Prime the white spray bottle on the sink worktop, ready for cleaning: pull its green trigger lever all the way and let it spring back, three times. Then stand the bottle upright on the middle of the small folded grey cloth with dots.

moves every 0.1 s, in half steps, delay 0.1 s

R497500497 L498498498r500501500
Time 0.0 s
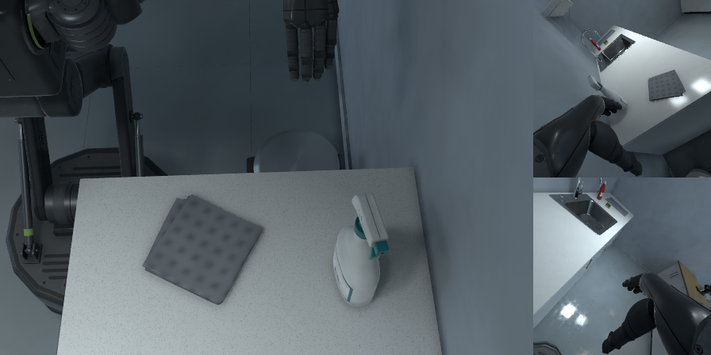C562 R359671346500600500504500400096t515488623i521606624m504606625r487607622l472604602e280639380 L500691406500600500496500600096t515512623i521394624m504394625r487393622l472396602e472689483

L500500492500500502500t500494501i500506501m500506500r500506500l500504502
L502504480498498508500t500490501i500510501m500511500r500511500l500508504
R498500498 L509508469495494515500t500487503i500507502m500505500r500506500l500505503
L512510464493492521500t500498500i500501500m500501500r500501500l500497499
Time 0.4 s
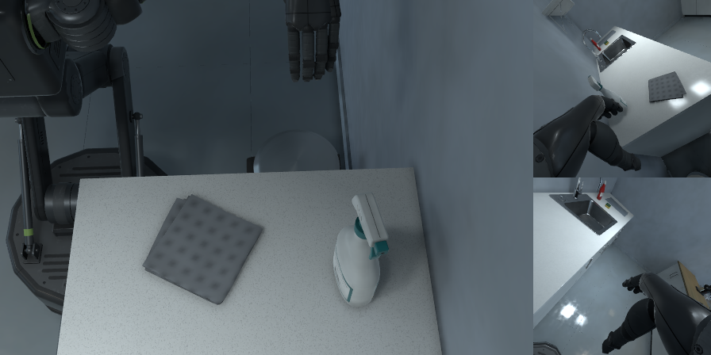C562 R359671346500600500504500400096t515488623i521606624m504606625r487607622l472604602e280639380 L501692403495600498495502600085t515502625i521403626m504402625r488402622l472402606e473689481

L517510461490490526500t500499500i500501500m500501500r500502500l500499500
L518512457489486532500t500484500i500509500m500506500l501503501
L520512455488484534500t500500499i500500499m500502500l500502501
L520512455488484534500t500495500i500502500m500502500l500502501
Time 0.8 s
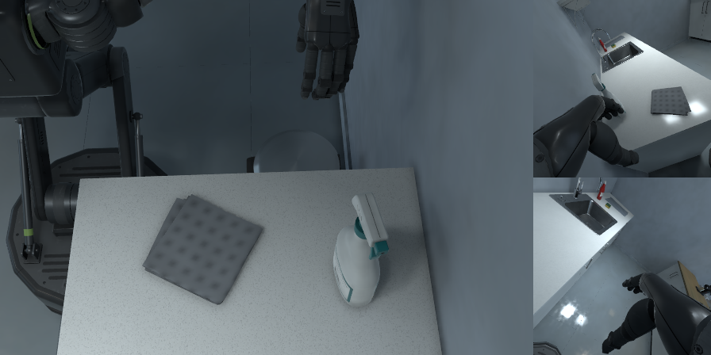C562 R359671346500600500504500400096t515488623i521606624m504606625r487607622l472604602e280639380 L504695394474596490485507599071t515493625i521408626m504405625r488404622l472402606e477691476

L522512456487482532500t500509499i500497499m500499500
L522514456487480532500i500499500
L522514456489480532500
L522514458489480532500
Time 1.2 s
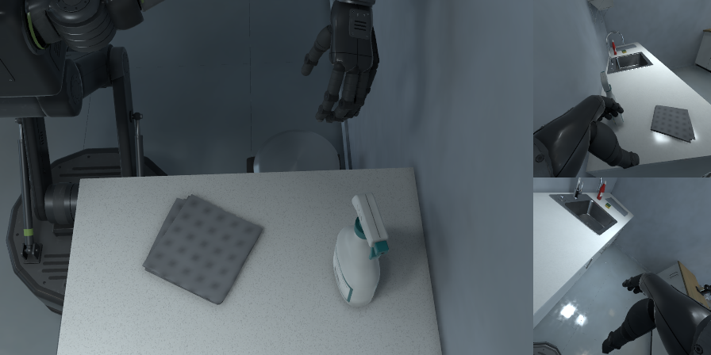C562 R359671346500600500504500400096t515488623i521606624m504606625r487607622l472604602e280639380 L508697385455586477471510595081t515501624i521405625m504404625r488404622l472403606e480694472

L524514458487478530500
L524514458488476528500
L523514460488476528500
L521514460486476527500
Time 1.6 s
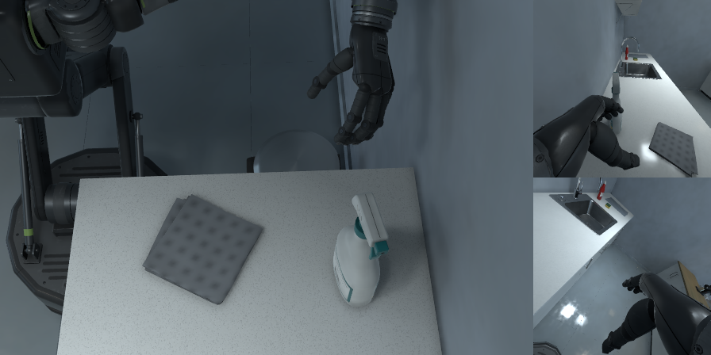C562 R359671346500600500504500400096t515488623i521606624m504606625r487607622l472604602e280639380 L513700377443573462454510588082t515502624i521405626m504404625r488404622l472403606e482697470

L521512460486474527500
L521514460486474527500
L521514462484474525500
L521514462484472525500
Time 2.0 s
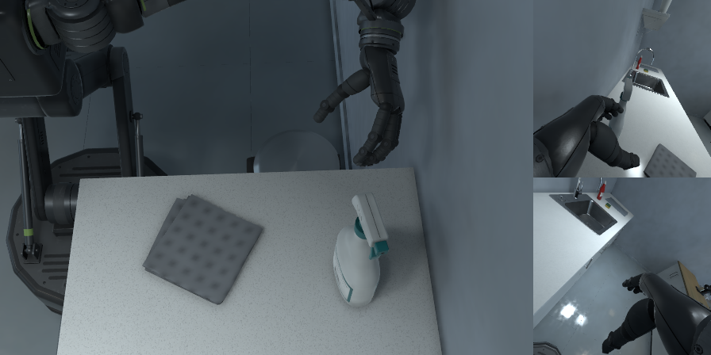C562 R359671346500600500504500400096t515488623i521606624m504606625r487607622l472604602e280639380 L517703368438556445438508578082t515502624i521405626m504404625r488404622l472403606e482700469

L521512462484472523500
L519512461484472523500
L517514461483472523500
L517514463483472523500
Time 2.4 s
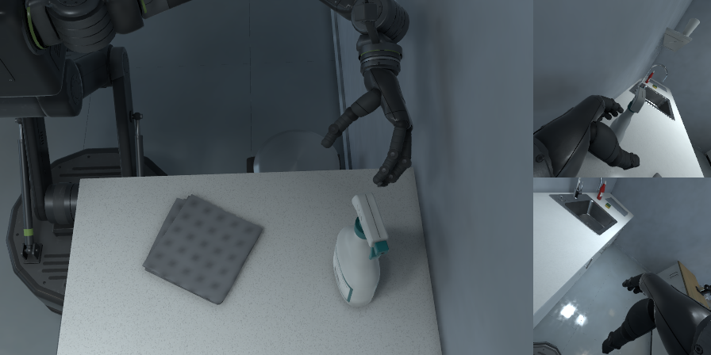C562 R359671346500600500504500400096t515488623i521606624m504606625r487607622l472604602e280639380 L522705360443539428423504564082t515502624i521405626m504404625r488404622l472403606e482703470

L516512467481472520500e500524500
L513510468484474517500e500524498
L509510467487482513500e504516491
L508510465492490506500e508504483
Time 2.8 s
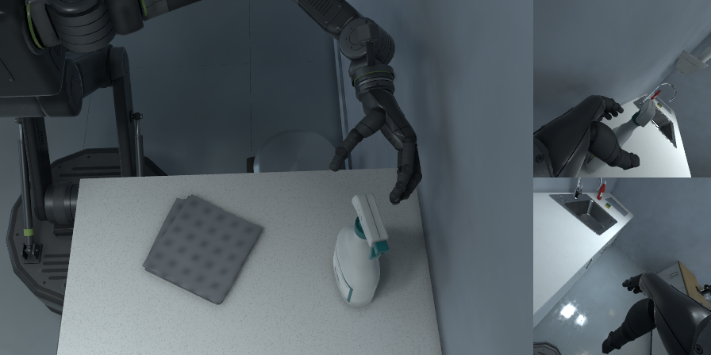C562 R359671346500600500504500400096t515488623i521606624m504606625r487607622l472604602e280639380 L526707353452522415413500549082t515502624i521405626m504404625r488404622l472403606e482706469

L504506472497494503500e508506483
L502502484e504502491
hold
hold
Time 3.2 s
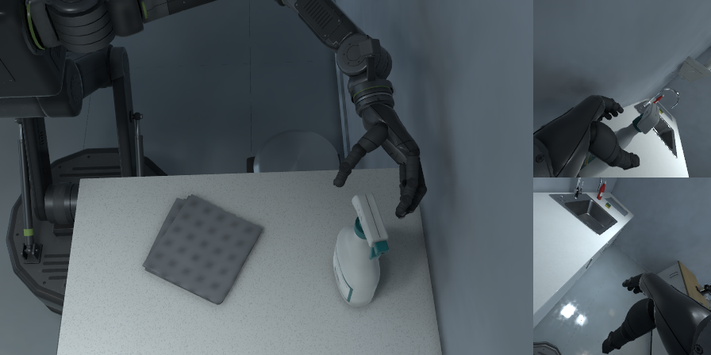C562 R359671345500600500504500400096t515488623i521606624m504606625r487607622l472604602e280639380 L527708350454521414412499547082t515502624i521405626m504404625r488404622l472403606e483706467

hold
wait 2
L497496497
hold
hold
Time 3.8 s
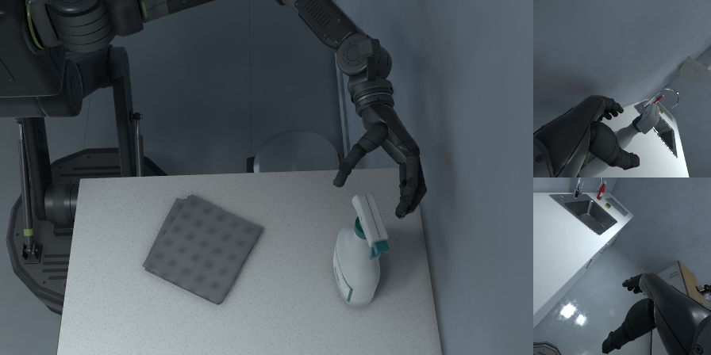C562 R359671345500600500504500400096t515488623i521606624m504606625r487607622l472604602e280639380 L527708350454521414412499547082t515502624i521405626m504404625r488404622l472403606e483706467

hold
L497500485500504498500t500497500i500503500m500503500r500503500l500501501
L501502469498506498500t500491500i500508500m500509500r500509500l500506502
L498504456498506500500t500488500i500511500m500512500r500512500l500511503
L493504449500504500500t500496500i500501500m500501500r500505500l500504501
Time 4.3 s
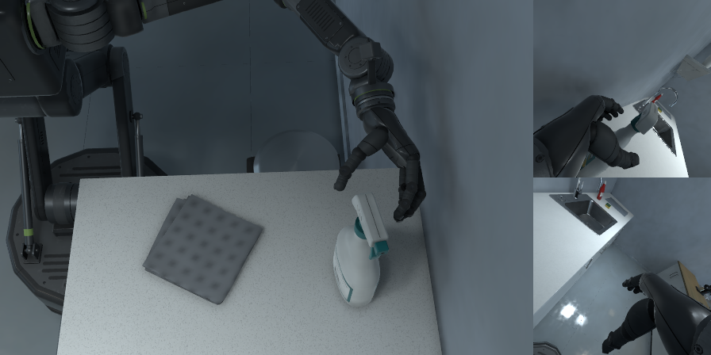C562 R359671346500600500504500400096t515488623i521606624m504606625r487607622l472604602e280639380 L527708346452521415413501550070t515496624i521411626m504410625r488410622l473409609e485708462

L486504452t501483499i500508500m500504500r500505500l500503500
L481504457500502500500t500497500i500504500m500504500l500499499
L483502467m500505500l499498499
L485498476l499498499
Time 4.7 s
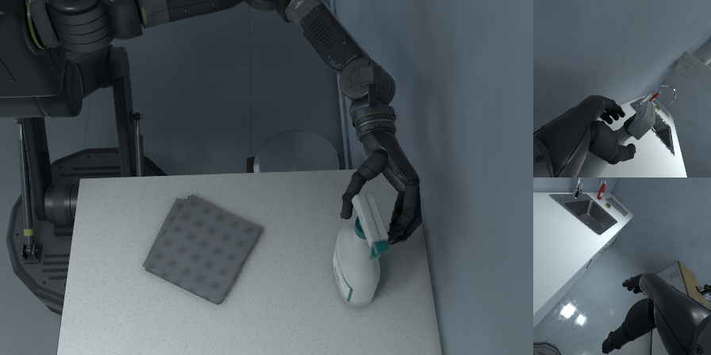C562 R359671345500600500504500400096t515488623i521606624m504606625r487607622l472604602e280639380 L524709337450521416414500552053t516485624i521418626m504416625r488417622l474418611e487707457

L491498488l499497499
hold
hold
Lt500497500i500502500m500503500r500503500l499493498
Lt500492500i500508500m500509500r500508500l499499498
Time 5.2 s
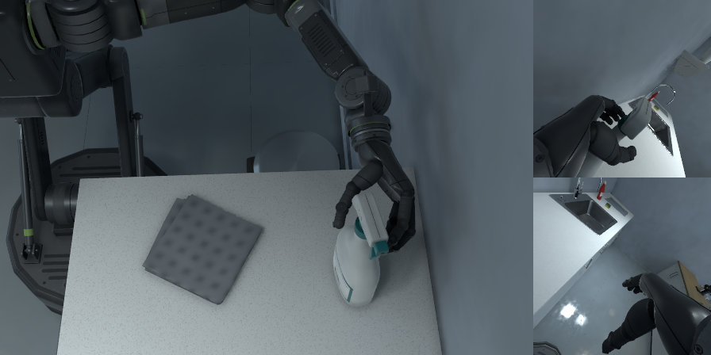C562 R359671345500600500504500400096t515488623i521606624m504606625r487607622l472604602e280639380 L523709335450521416414500551056t515489625i521418626m504417625r488417622l473419611e487706456

Lt500488500i500512500m500512500r500512500l499503498
Lt500489500i500512500m500512500r500512500
Lt500489500i500513500m500513500r500512500l500508499
Lt500490500i500513500m500513500r500503500l500511500
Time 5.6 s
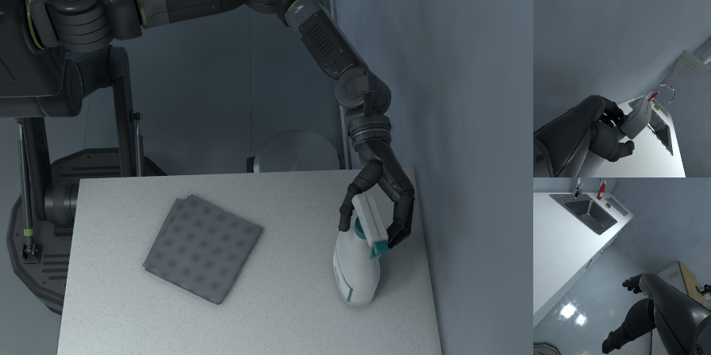C562 R359671345500600500504500400096t515488623i521606624m504606625r487607622l472604602e280639380 L523709335450521416414500551027t515475625i521433626m504433626r488431622l473423609e487706456

Lt500489500i500507500m500506500r500498499l500512500
Lt500494498i500504498m500502498r500502499l500513500
Lt501480493i499510496m500505497
Lt502476491i499514495m500508496r500503500l500506500
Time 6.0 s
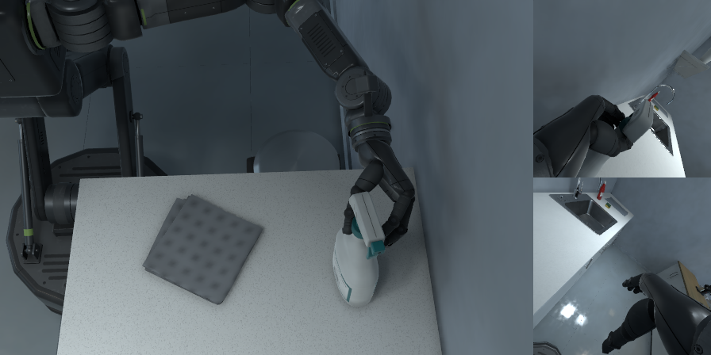C562 R359671345500600500504500400096t515488623i521606624m504606625r487607622l472604602e280639380 L523709335450521416414500552021t515473625i521437626m504436626r488432621l472437609e487706456

Lt502474491i499514495r500503499l501502500
Lt502472489i500516494m500509496r500504499l501503499
Lt503469487i500517494m501510496l501504499
Lt503467486i500518493l501503499
hold
Lt502468486
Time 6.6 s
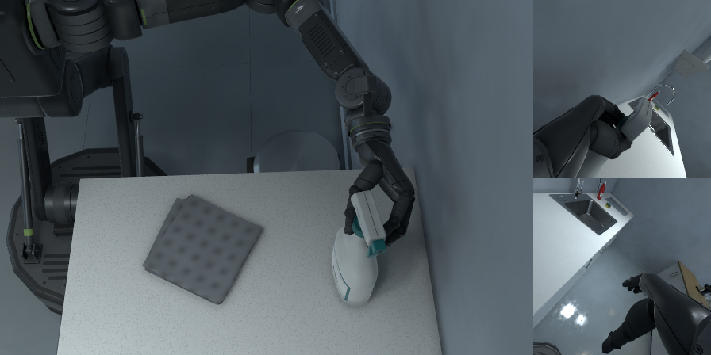C562 R359671345500600500504500400096t515488623i521606624m504606625r487607622l472604602e280639380 L523710335450522416414501552018t516471624i522438625m505437625r487433621l472437609e487706456

hold
hold
hold
L498494502
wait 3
L496488499
L494480499
L486474497
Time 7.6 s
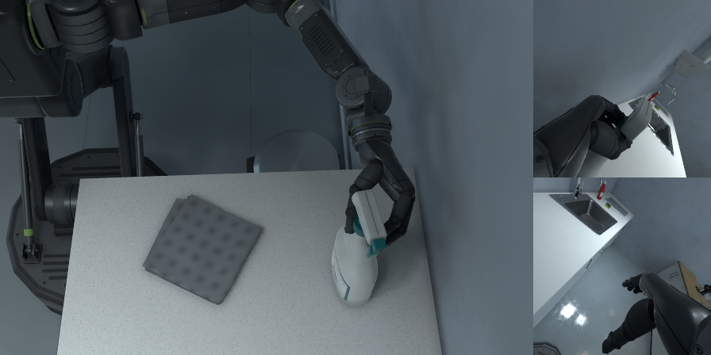C562 R359671345500600500504500400096t515488623i521606624m504606625r487607622l472604602e280639380 L523709335450521416414500552017t515470623i522439625m505437625r487433621l472437609e487706456

L476476497500502500500t504472489i498517494m500510497r501505499l503504499
L468478497500502500500t505477491m500506498r501505499l503505499
L460480497500504500500
L451484497500506502500
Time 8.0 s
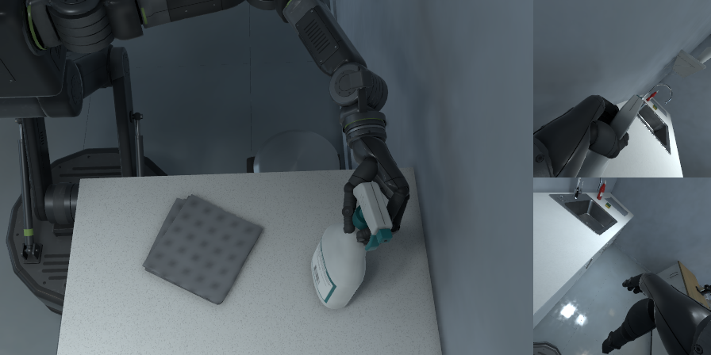C562 R359671345500600500504500400096t515488623i521606624m504606625r487607622l472604602e280639380 L517705335448522417415500553005t513464622i521443624m505444624r488437621l471438609e487704457

L446486496500506500500t507475490m500503499r500504499l504504499
L442492493500508500500
L442496493500508500500
L446498494500506502500
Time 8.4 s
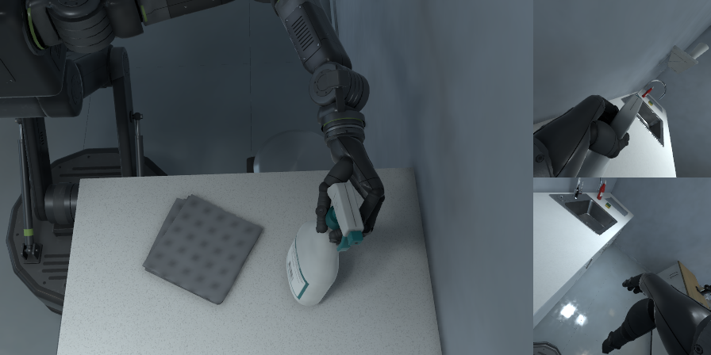C562 R359671345500600500504500400096t515488623i521606624m504606625r487607622l472604602e280639380 L508705334445521419418501557005t514464622i521443624m505444624r488438621l472439609e486702459

L450500495500506500500t506477490i499514494r500504499l503503499
L454502496
L462506497500504500500
L472510498
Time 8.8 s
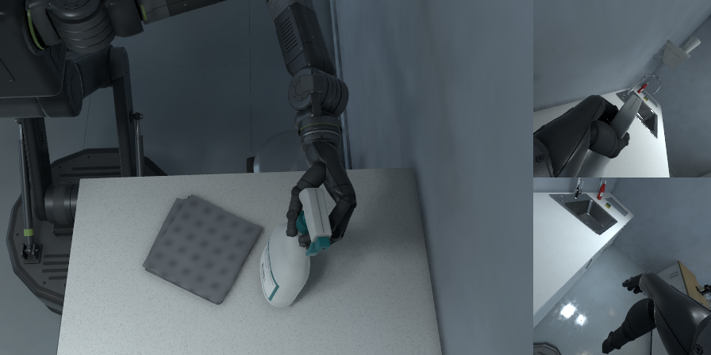C562 R359671345500600500504500400096t515488623i521606624m504606625r487607622l472604602e280639380 L498706333442521421420501560005t514464622i520443624m505444624r488438621l472440609e486700460

L484512498
L492510498502502500500t507476490r500504499
L496506499
L496506501
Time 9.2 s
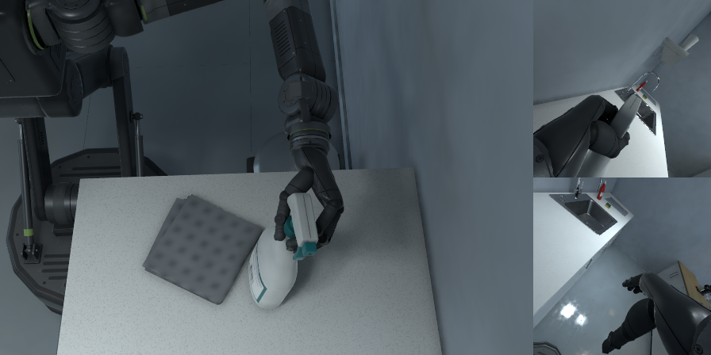C562 R359671345500600500504500400096t515488623i521606624m504606625r487607622l472604602e280639380 L496708332441521422420501560005t515463622i520443624m505444624r487439621l473440609e486702460

hold
Lt505477490i500514495r501505498l500502499
hold
hold
L497498497t504478491
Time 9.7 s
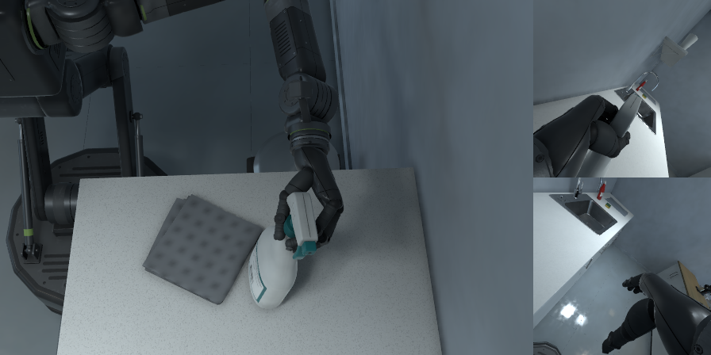C562 R359671345500600500504500400096t515488623i521606624m504606625r487607622l472604602e280639380 L496709333441521422420501561004t516463622i520443624m505444624r488439621l473440608e486702460

L497490497
L495484497501500496500
L493480494500500492500
L489480493501500486500t505479492i500514495m500502499l501502500
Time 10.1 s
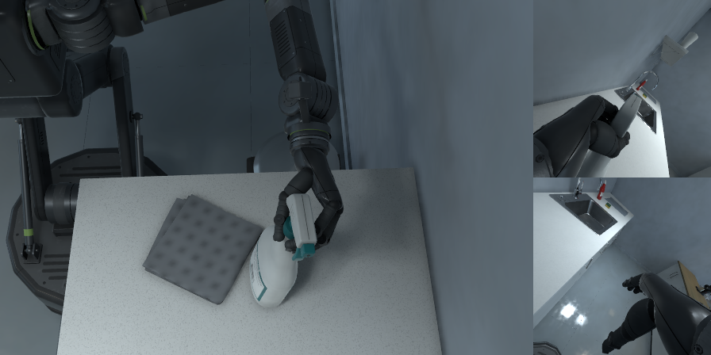C562 R359671345500600500504500400096t515488623i521606624m504606625r487607622l472604602e280639380 L496707332441523422421503561004t515463622i520443624m505445624r488439621l472440608e486700460

L485486493502500484500
L486492491500500482500
L488498491500500484500
L491502494501498488500
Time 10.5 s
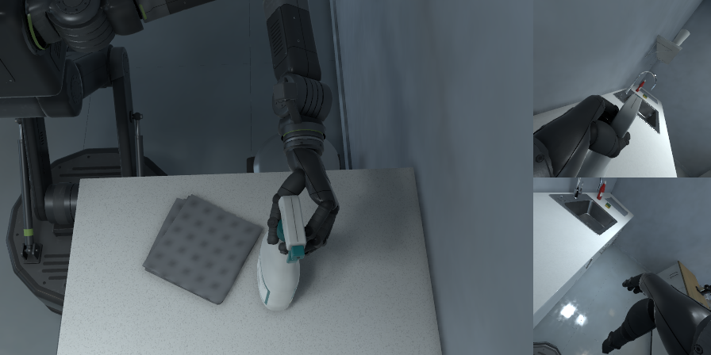C562 R359671345500600500504500400096t515488623i521606624m504606625r487607622l472604602e280639380 L493707330444530423422512561005t516464622i521443624m505444624r488439621l473440608e486697459

L493508496502498492500t505479492i499513496m500501499l500502500
L496506499
L496504501
L498504502500500498500t504480493i499514495l501503499
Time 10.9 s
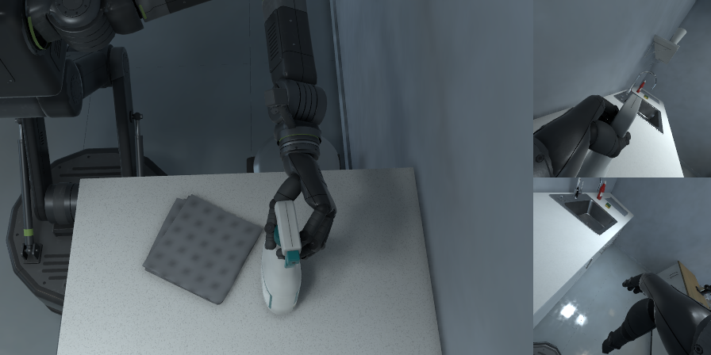C562 R359671345500600500504500400096t515488623i521606624m504606625r487607622l472604602e280639380 L493709330446532422422515560005t516464622i521442625m505444624r488439621l473440609e486695458

Lt503481493
hold
Li499513495l500502500
Lt502482494
L498496500
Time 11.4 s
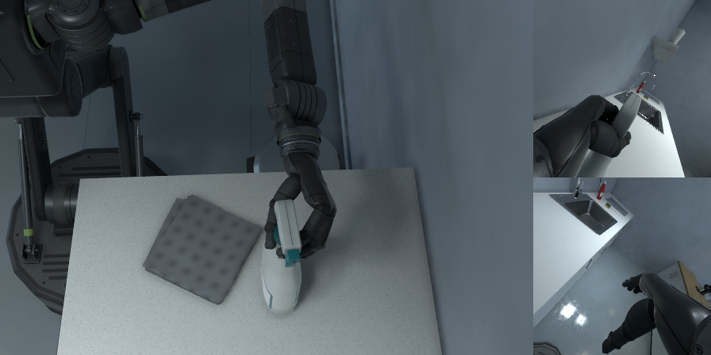C562 R359671345500600500504500400096t515488623i521606624m504606625r487607622l472604602e280639380 L493709330447532422422516560005t517464622i521443624m505444624r488439621l473441609e486696458

hold
L498496500500500500500
hold
R496498499 L498494500
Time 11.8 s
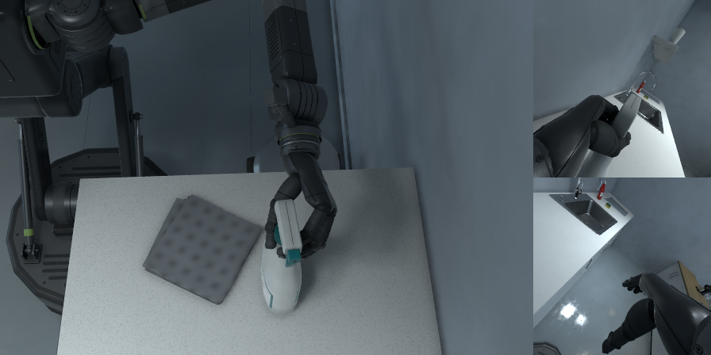C562 R359671345500600500504500400096t515488623i521606624m504606625r487607622l472604602e280639380 L493709330446533422422516560006t516464622i520443624m505444624r488440621l473441609e486696458

hold
hold
hold
Lt502481493m500501500r500505498l500503499
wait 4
L496500499t501488497i500507498r500503499l501502500
L494502499t500498500i500501500m500500499r500501500l500501500
L494504499t500501500i500499500m500499500r500499500l500499500
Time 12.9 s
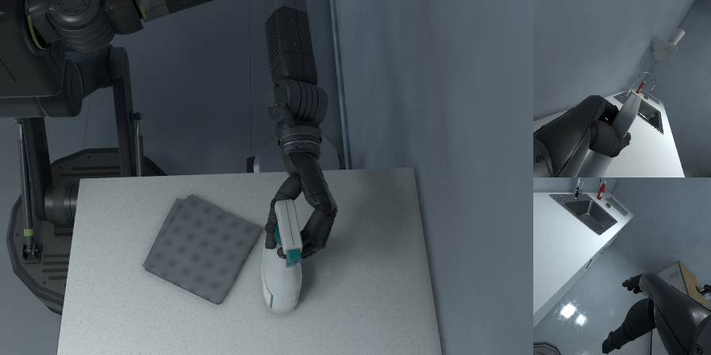C562 R359671345500600500504500400096t515488623i521606624m504606625r487607622l472604602e280639380 L493709330447532422422516560008t516466623i520442625m504444624r487440621l472442609e486696458

Lt500500499m500498500r500498500l500498500
Lt500501499i500499499m500497500r500497500l500497500
L498502498502500502500t500501500i500498500r500497500l499497500
Lt499508501i500491501m500489501r500493500l500491500
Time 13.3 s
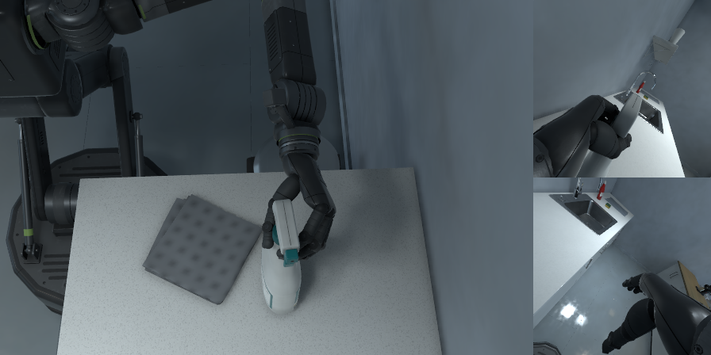C562 R359671345500600500504500400096t515488623i521606624m504606625r487607622l472604602e280639380 L493709330446532422422515560012t516468623i520440624m504441624r487437621l472439609e487696458

Lt499517501i500485501m500484501r500488501l499488501
Lt499525501i500482501m500481501r500487501l500483501
Lt499523500i501477500m500482501r500485501l500480500
Lt500518500i501473499m500482500r500483501l500483499
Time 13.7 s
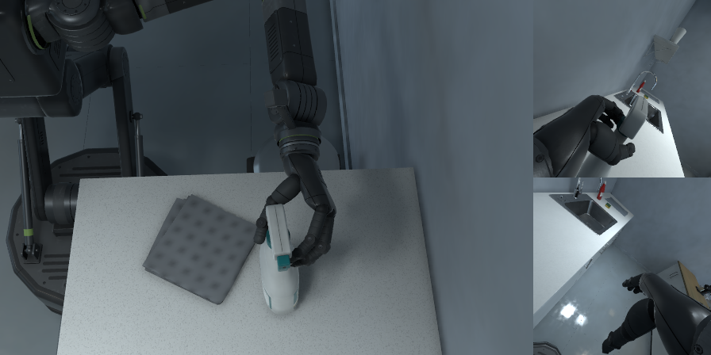C562 R359671345500600500504500400096t515488623i521606624m504606625r487607622l472604602e280639380 L493710330446532422422515560056t515492624i520422625m504420625r487421622l472419610e487696458

Lt500508500i501475498m500487500r500485500l501489498
hold
Li500501500l501497499
L498498500i500508501
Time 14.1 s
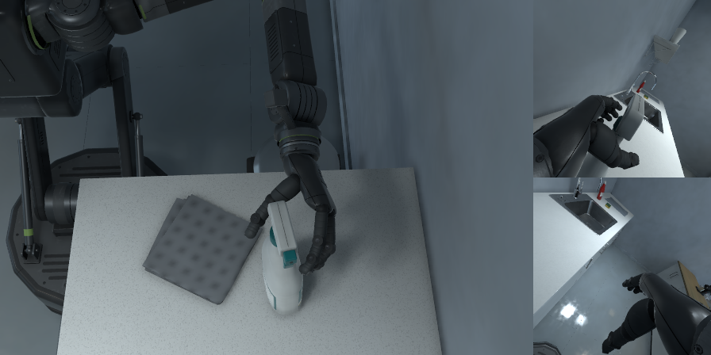C562 R359671345500600500504500400096t515488623i521606624m504606625r487607622l472604602e280639380 L493709330446532422422515560082t515500624i521399624m504407625r487407622l473409609e487696458

L498498502
L500496502i500504501
L501494504
L503496507
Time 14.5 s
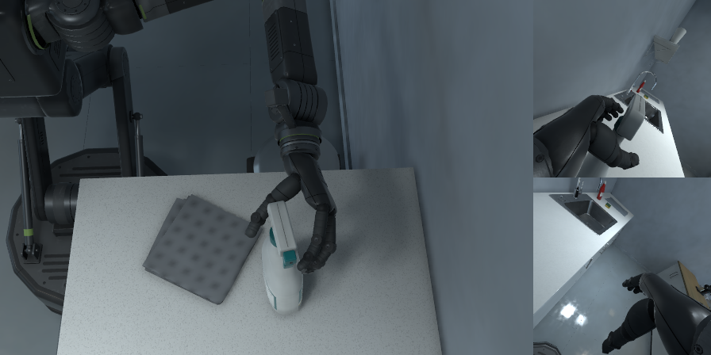C562 R359671345500600500504500400096t515488623i521606624m504606625r487607622l472604602e280639380 L494709330446532422422515560078t515500624i521407625m504407625r487407622l473406607e486697459

L503498507
L503498507
L501498504
L501496504
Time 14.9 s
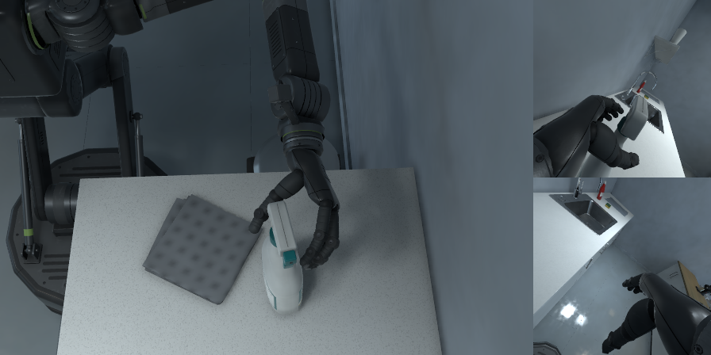C562 R359671345500600500504500400096t515488623i521606624m504606625r487607622l472604602e280639380 L494709332446532422422515560078t515500624i521407625m504407625r487407622l473406607e486698460

L499498504
L500498502
hold
L500498500
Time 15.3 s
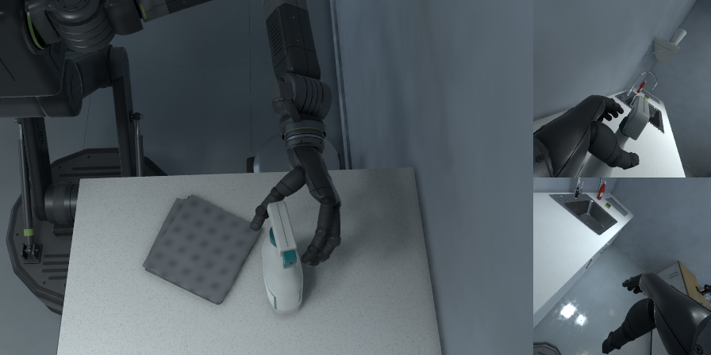C562 R359671345500600500504500400096t515488623i521606624m504606625r487607622l472604602e280639380 L495709332446532422422515560078t515500624i521407625m504407625r487407622l473406607e486699461

L498498500
hold
hold
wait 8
L499500496505512503500
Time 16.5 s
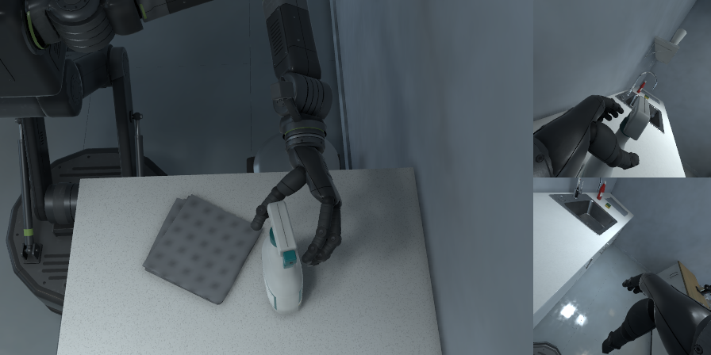C562 R359671345500600500504500400096t515488623i521606624m504606625r487607622l472604602e280639380 L495709333446532422422515560078t515500624i521407625m504407625r487407622l473406607e486699461

L499500494510524509500
L501496486512534509500
L504494482513536505500
L505490479510538500500
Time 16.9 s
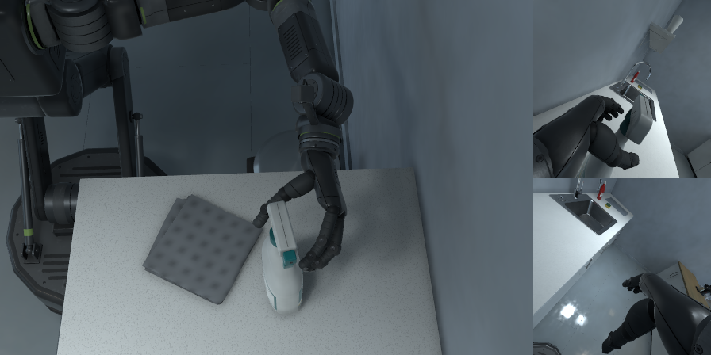C562 R359671345500600500504500400096t515488623i521606624m504606625r487607622l472604602e280639380 L495709331430535437435506576078t515500624i521407625m504407625r487407622l473406607e488706453

L505488479507538497500
L502488482502538492500
L499488487500538490500
L495490493499536487500
